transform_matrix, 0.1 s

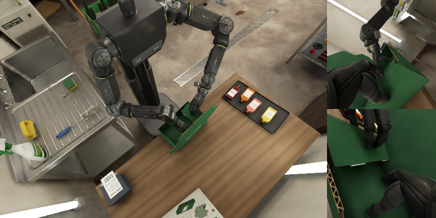R 458 -68 15, 3 -3 -100, 90 44 1, 71, tips 15 -2 105, 18 82 105, 3 81 106, -11 83 102, -23 82 89. L 437 57 68, 36 -34 -87, -4 93 -37, 45, tips 10 -13 105, 17 -66 106, 4 -73 105, -10 -75 102, -23 -75 92. Base. Camera 664 -283 945, -38 21 -90, 65 75 -10
right matrix: -0.435 0.900 0.029 0.458 0.899 0.436 -0.032 -0.068 -0.042 0.012 -0.999 0.015; gripper: 0.071; thumb: 0.015 -0.002 0.105; index: 0.018 0.082 0.105; middle: 0.003 0.081 0.106; ring: -0.011 0.083 0.102; little: -0.023 0.082 0.089
left matrix: -0.933 -0.040 0.357 0.437 -0.168 0.927 -0.335 0.057 -0.317 -0.373 -0.872 0.068; gripper: 0.045; thumb: 0.010 -0.013 0.105; index: 0.017 -0.066 0.106; middle: 0.004 -0.073 0.105; ring: -0.010 -0.075 0.102; little: -0.023 -0.075 0.092
base: 0.000 0.000 0.000

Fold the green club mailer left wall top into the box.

right matrix: -0.440 0.898 0.030 0.457 0.897 0.441 -0.027 -0.069 -0.038 0.015 -0.999 0.003; gripper: 0.056; thumb: 0.016 0.004 0.105; middle: 0.005 0.079 0.106
left matrix: -0.933 -0.040 0.357 0.446 -0.119 0.972 -0.202 0.054 -0.339 -0.231 -0.912 0.051; gripper: 0.033; thumb: 0.012 -0.018 0.105; index: 0.017 -0.067 0.106; middle: 0.004 -0.076 0.105; ring: -0.010 -0.074 0.102
